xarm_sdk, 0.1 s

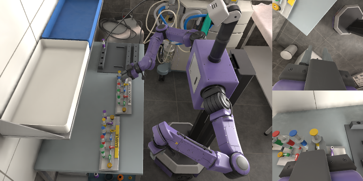R 562 -92 107, 85 16 -50, 19 -98 -1, 15. L 356 441 162, 0 0 -100, -86 -52 0, 38. Camera 496 864 1159, -3 -63 -78, -100 0 4
right.set_servo_cartesian([562.4, -91.9, 107.5, -179.4, -59.7, 10.2])
right.set_gripper_position(133)
left.set_servo_cartesian([356.4, 441.1, 162.1, -179.8, -0.1, -59.0])
left.set_gripper_position(344)

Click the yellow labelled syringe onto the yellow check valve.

right.set_servo_cartesian([562.5, -91.9, 108.4, -179.4, -59.7, 10.2])
right.set_gripper_position(242)
left.set_servo_cartesian([356.6, 440.9, 161.8, -179.8, -0.1, -59.0])
